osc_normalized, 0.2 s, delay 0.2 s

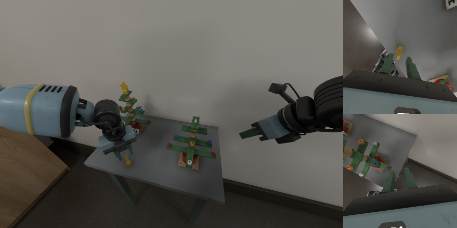R 464 -254 1015, 46 20 -87, 39 -92 0, 26. L 474 186 879, 0 0 -100, 55 -84 0, 34. Base. Head 0 38. Camera 209 0 1298, 79 0 -62, 0 -100 0

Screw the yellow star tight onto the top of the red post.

[0.000, 0.000, 0.000, 0.000, 0.000, 0.000, 0.52, -0.001, 0.009, -0.107, 0.000, 0.000, 0.000, 0.38, 0.000, 0.000, 0.000, 0.000, 0.000]
